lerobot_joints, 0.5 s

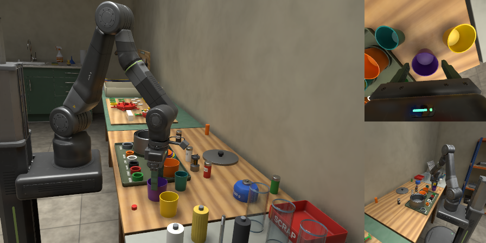R joints 37 35 103 0 42 -11, 349 -298 68, 0 0 -100, -43 -90 0, 85. Torso joints 480. Base. Camera 142 -1135 533, 31 91 -28, 95 -30 6
{"j1.pos": 36.9, "j2.pos": 34.7, "j3.pos": 102.9, "j4.pos": 0.0, "j5.pos": 42.4, "j6.pos": -11.3, "grip.pos": 77, "t1.pos": 480.1, "forward.pos": 0.0, "left.pos": 0.0, "turn_left.pos": 0.0}

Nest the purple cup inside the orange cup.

{"j1.pos": 36.9, "j2.pos": 34.7, "j3.pos": 102.9, "j4.pos": 0.1, "j5.pos": 42.5, "j6.pos": -11.3, "grip.pos": 61, "t1.pos": 480.1, "forward.pos": 0.0, "left.pos": 0.2, "turn_left.pos": 0.0}
